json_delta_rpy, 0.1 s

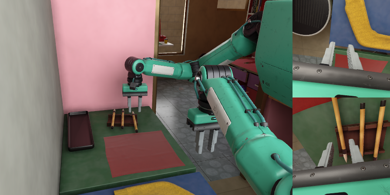R 548 -395 837, 0 1 -100, 100 0 0, 34. L 385 52 910, 0 0 -100, 99 14 0, 28. Base. Camera 643 596 1287, -14 -92 -37, -99 14 2

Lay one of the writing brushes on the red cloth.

{"right": {"position": {"x": 0.4, "y": 0.3, "z": -13.0}, "rotation": {"roll": 0.1, "pitch": 0.1, "yaw": -0.5}}}
